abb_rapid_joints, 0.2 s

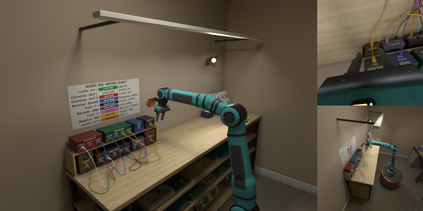R joints 10 6 82 0 78 -1, 761 -127 249, 23 -4 -97, 17 99 0, 50. Camera -100 1122 733, 55 -80 -24, -82 -57 -1
MoveAbsJ [10.3,6.3,81.8,0.2,78.4,-0.8], vmax, fine, tool0;
g_MoveTo 50.0;

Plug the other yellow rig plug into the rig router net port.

MoveAbsJ [10.5,1.5,84.7,0.3,84.2,-1.0], vmax, fine, tool0;
g_MoveTo 49.8;
